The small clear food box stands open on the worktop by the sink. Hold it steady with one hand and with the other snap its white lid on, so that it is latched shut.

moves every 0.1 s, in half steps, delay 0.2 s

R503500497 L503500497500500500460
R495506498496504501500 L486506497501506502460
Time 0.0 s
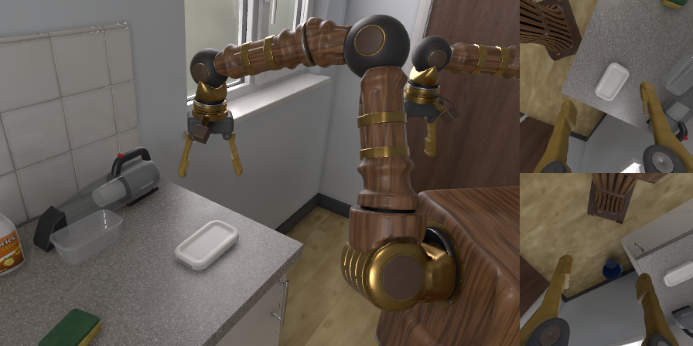C529 R586596453500600500402500483100e661546441 L479604436501600500402501483100e545528399

R484516498491510506500 L461518499502514506460
R472530500484520509500 L429534501502524510460
R464538502477526513500 L404546502503532512467
R460544503474530515500 L391552503503538514500
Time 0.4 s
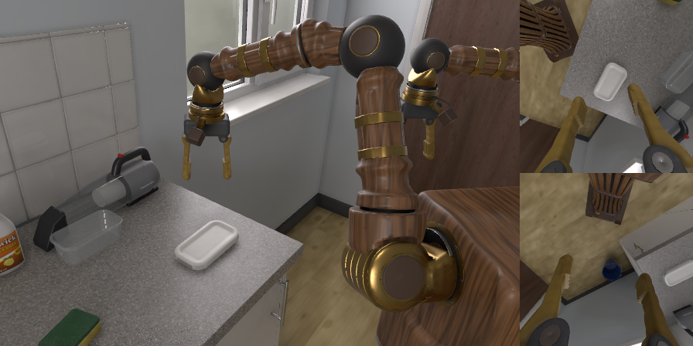C529 R584598453498600496401497488100e660548443 L474607437498600501401498490047e540529399

R458546502473530518500 L387556503504540516500
R456546503474530517500 L385556503505540517500e399562532
R456548503474532517500 L385556503505540517500e401568531
R457548505472532516500 L383556504505540517500
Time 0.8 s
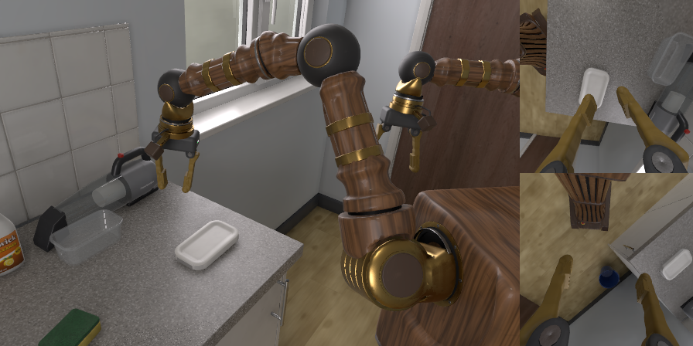C529 R577605454488598483401489504100e659553447 L458615438492600503401492509034e528533399

R457548505472532516500 L383556504505542517500
R456546503473530518500 L385556503505542517500
R456546503474532517500 L385556503505542517500
R457546505474532517500 L389560502504538516500
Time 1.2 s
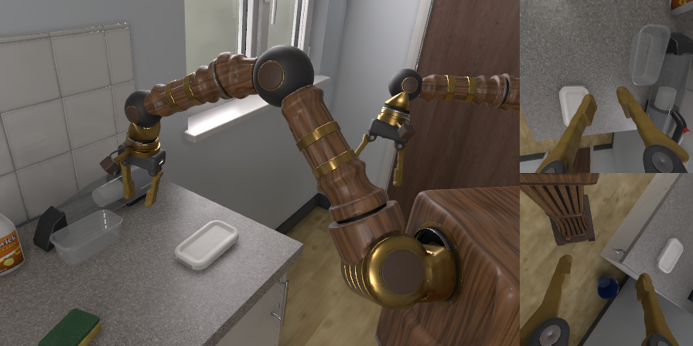C529 R568615456473591469406482528100e658564453 L435627440484598509408482536034e508544399

R458544504474532517500 L398566503503534514500
R463540504476528514500 L420568504503526512500
R468534502479524513500 L446566505504516509500
R479522502487516510500 L471550503502508506500
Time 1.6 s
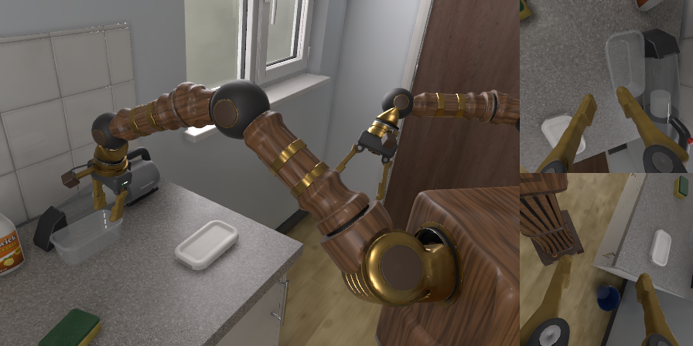C529 R562622457460584463414479546100e658570456 L419637441480597514418476552034e496554397

hold
R497502497 L499508496
hold
R500498496500500500500
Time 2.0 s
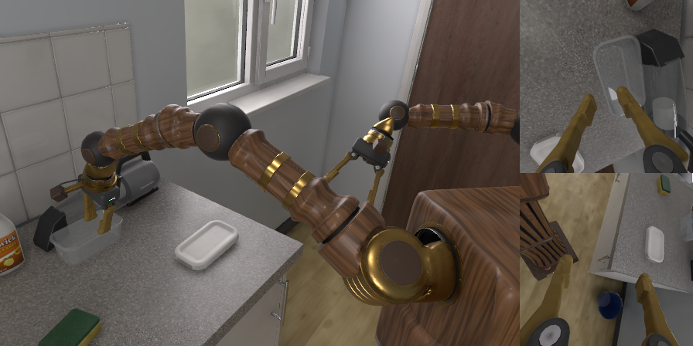C529 R558626458453579460419479555100e658576458 L413645442478596516422473556034e489564398

hold
hold
R502498495
hold
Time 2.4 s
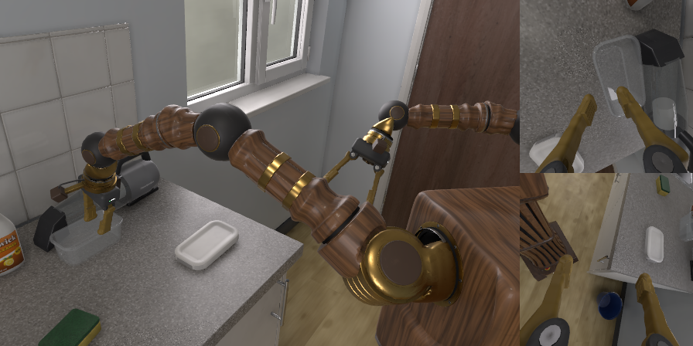C529 R558626458453579460419479555100e658577458 L413645442478596516422473556034e489564398

L504496494
hold
hold
L503518497501498502500
L502542499501496502500
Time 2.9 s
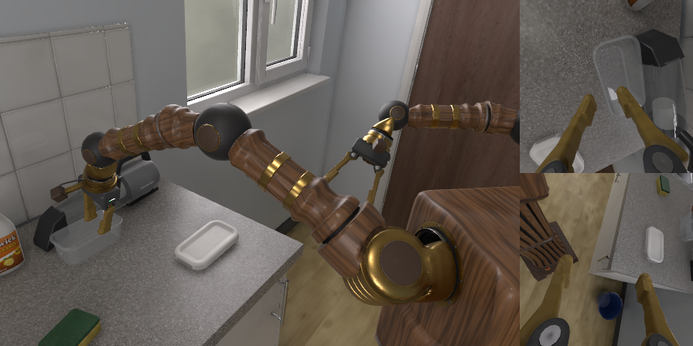C529 R558626458453579460419479555100e658577458 L413645442478596516422473556034e489564397

L498556501500496500500
L494554502
L494544502
L496532500
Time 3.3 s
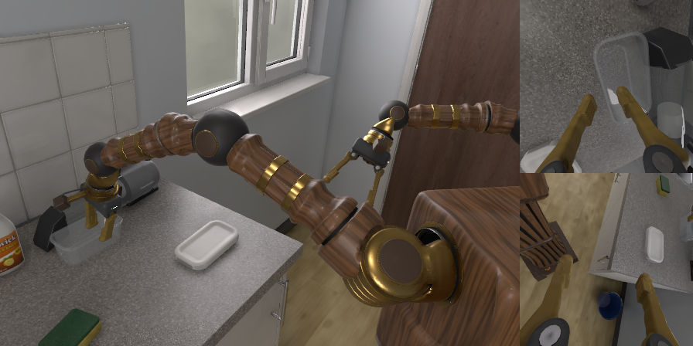C529 R558626458453579460419479555100e658577458 L412652443478596516421473555034e488568399

L499518498
L502508495
hold
L504496494501500502466
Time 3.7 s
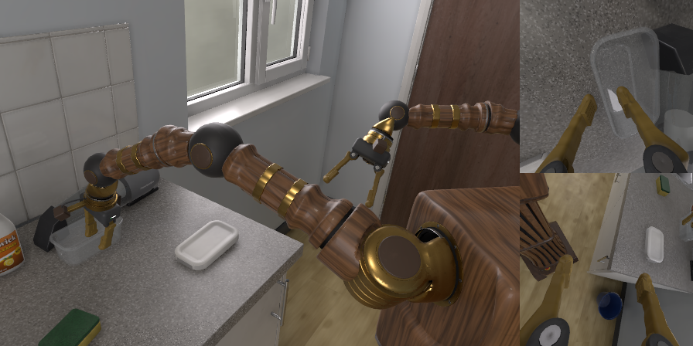C529 R558626458453579460419479555100e658577458 L411658444478596515421473555034e486574400

hold
hold
L504496494500500500500
hold
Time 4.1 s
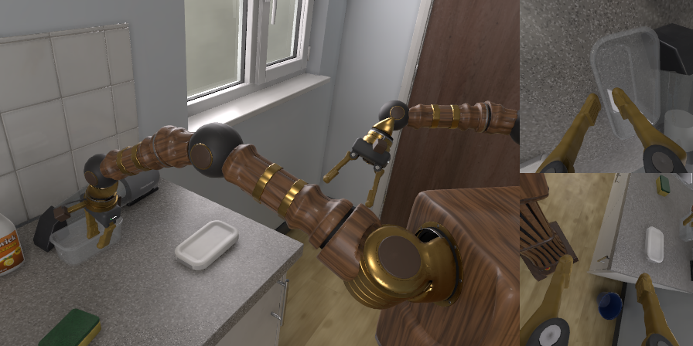C529 R558625458453579460419479555100e658577458 L411658444477596516421472555012e486574400

hold
hold
hold
R493508499494506502500 L513470495
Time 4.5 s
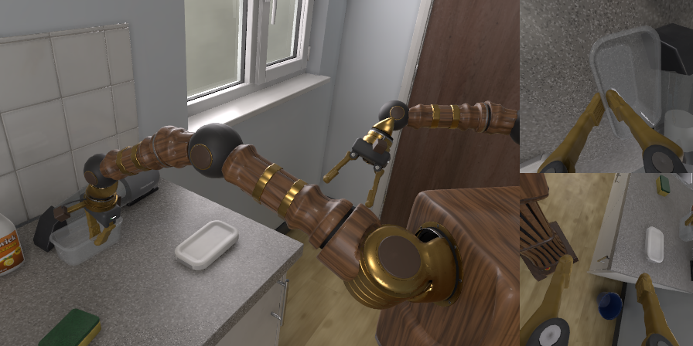C529 R558626458453579460419479555100e658577458 L411658444478596516421473555002e486574400

R485518500490512506500 L524444495e522482523
R475528502484520509500 L549424498500506500500e539448523
R471532503481524512500 L576426497500512500500
R465536505479526513500 L602448497500518500500
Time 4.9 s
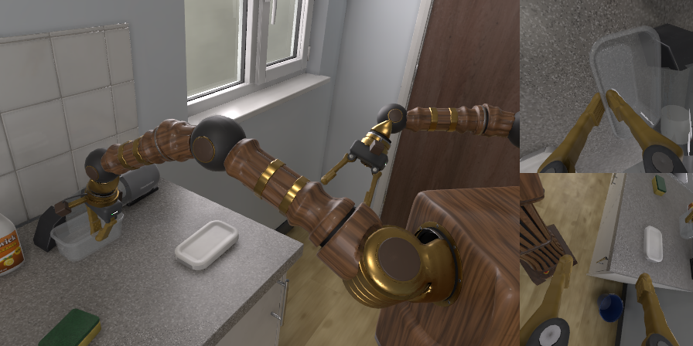C529 R556628458450576459422480559100e658578458 L413653444478596516421473555002e487571400

R463538504478528515500 L619472495498522501500
R463538504478528515500 L630490495497524499500
R464538506476528514500 L632496496497524499500
R464538506476528514500e486586503 L634498496499524498500
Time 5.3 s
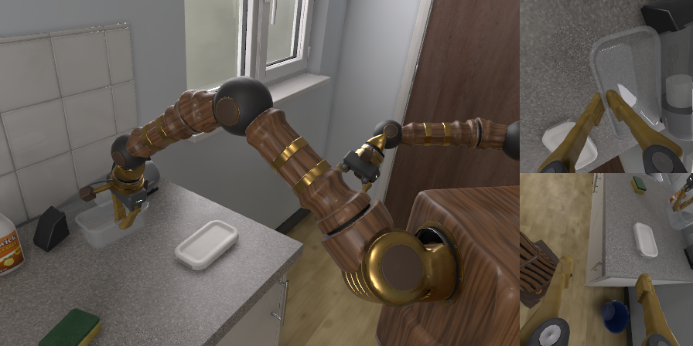C529 R550634459438566458433483572100e657586460 L430645444479596518427472563002e497553398

R463538504476528514500e485590500 L632500496499524498500
R463540504478528515500 L631500494499526498500
R462540507478528515500 L632500496499526498500
R459548506479528513500 L631498494499526498500
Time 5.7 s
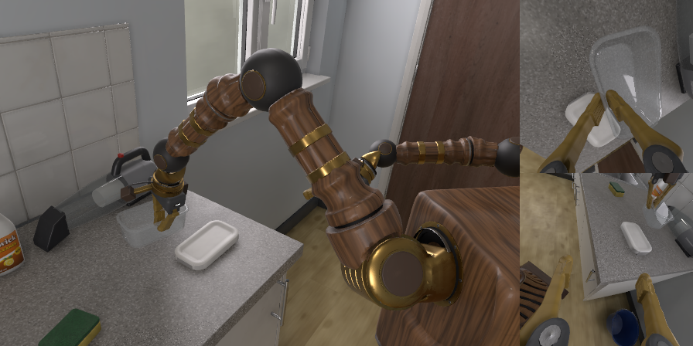C529 R543641461426555460447490584100e657597461 L453645444482596520437473573002e507541395

R458558502479526513500 L632498496499524498500
R457572494484520509500 L632498496497524499500
R459582490490514506500 L632500496497524499500e561488529
R467576487 L630500495499524498500e561490529
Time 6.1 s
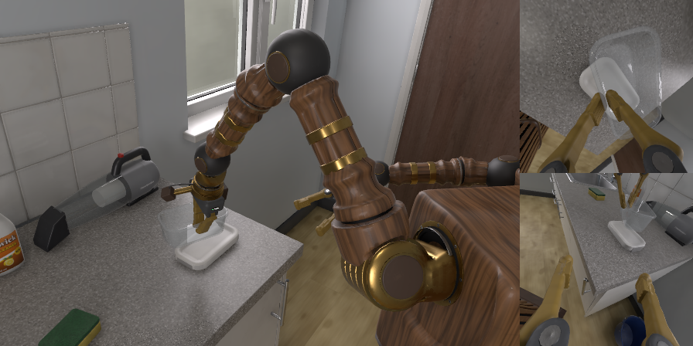C529 R536650463417544466461498592100e655609460 L475645444485596523448473581002e516534392

R475562486 L630500495499524498500
R487536488 L627500499499522498500
R494516491 L623502504499520498500
L606506511
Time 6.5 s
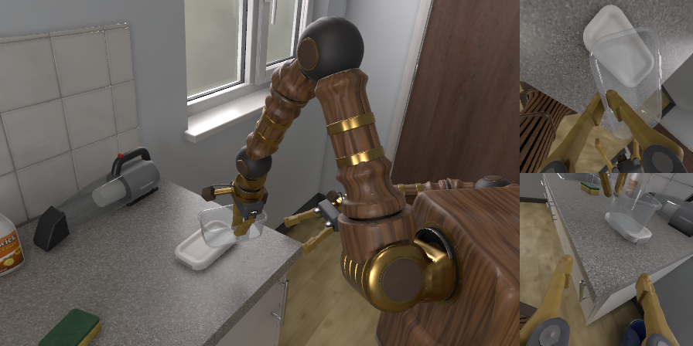C529 R530663461414541468465501594100e649621456 L498646444489597523461474588002e527529392

L586508515502508499500
L554506511
hold
hold
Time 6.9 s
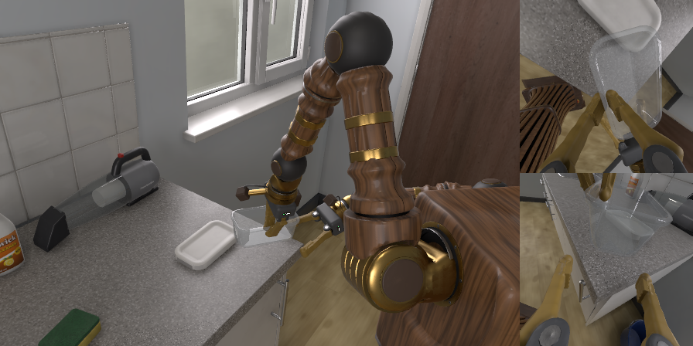C529 R529664461414541468465500594100e648623455 L516647446490597524468474591002e538527395

hold
L499498498500500500500
hold
hold
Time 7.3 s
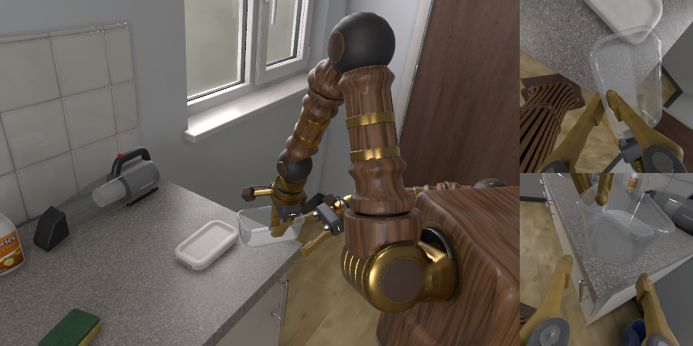C529 R529664461414541468466500594100e648623455 L517647446491597524468474591002e538527395

hold
hold
R502496495 L498498494
hold
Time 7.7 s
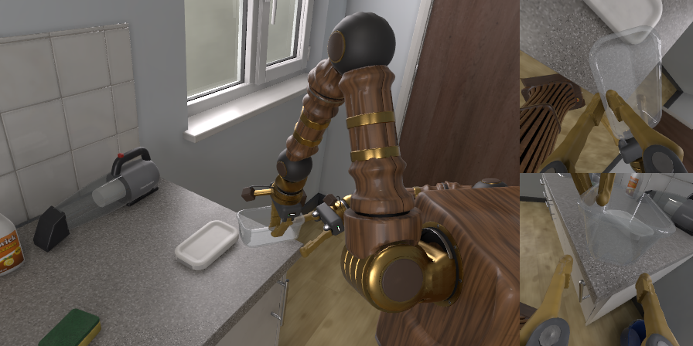C529 R529664461414541468466500594100e648623455 L517647447491597524468474591002e539527395

hold
R502496495
hold
hold
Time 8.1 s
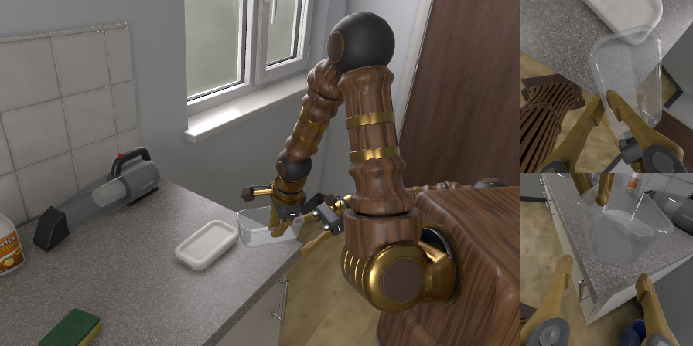C529 R529664461414541468466500594100e648622455 L517647446491597524468474591002e538527395

L520510503
L538524508498500501500
L545540510
L536546509497500499500
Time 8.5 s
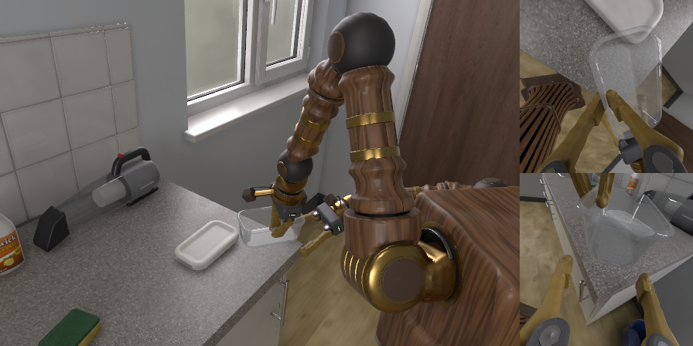C529 R529664461414541469466500594100e648622455 L518648447491597524467474591002e539528395

L520546503
L508538499499498498524
L503524497
hold
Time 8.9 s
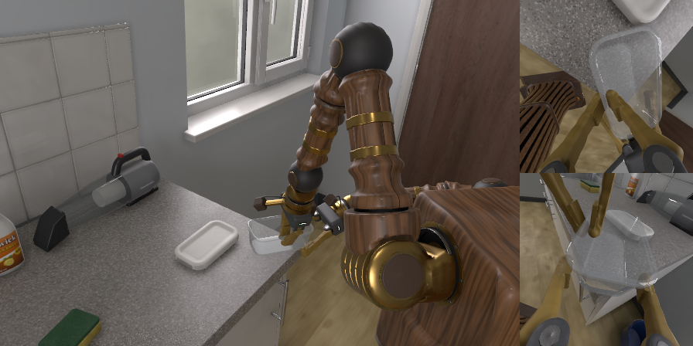C529 R529664461414541468466500594100e648622455 L524656449491597522467476591002e541532403

L500502496
hold
hold
hold
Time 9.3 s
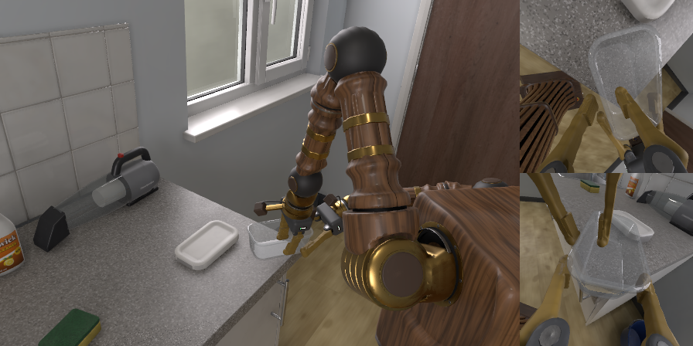C529 R529664461414541468466500594100e648622455 L524659449491597522467476591030e540534406

R502496495500500500468 L503472490
L498446486500498500540
R502496495 L475430486501490497540
L442436491500478496540
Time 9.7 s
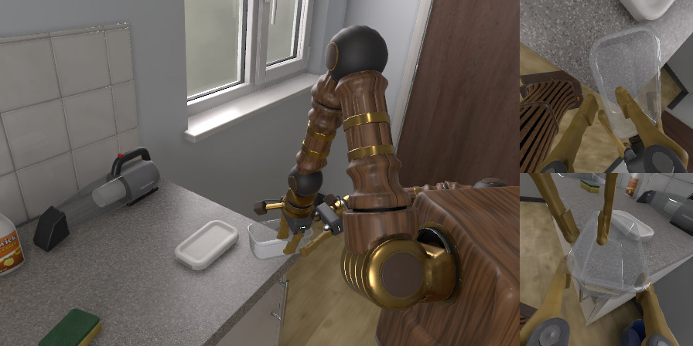C529 R529664461414541468465500594090e648622455 L524657448491597522467476591031e540533405

L408460502499468492540
L388482511499460492527e460528535
L379496514499458492500e450542553
L377500515499456492500e450548559
